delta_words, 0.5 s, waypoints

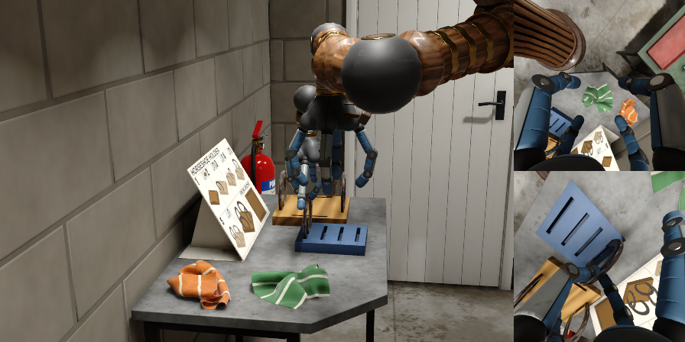R 137 531 1711, 0 100 0, -98 0 22, 2, tips 0 -11 178, 136 0 165, 0 10 178, -135 0 166. L 150 350 1238, 1 100 -3, -25 -2 -97, 100, tips 0 60 179, 59 0 179, 0 -60 179, -59 0 179. Base. Camera 682, -1 26 97, 100 3 0

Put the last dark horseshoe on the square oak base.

R up 10 close 2t500525482i484500510m500464471r517500510 L right 1 close 1t500500500i502500500m500499500r498500500 B500500500
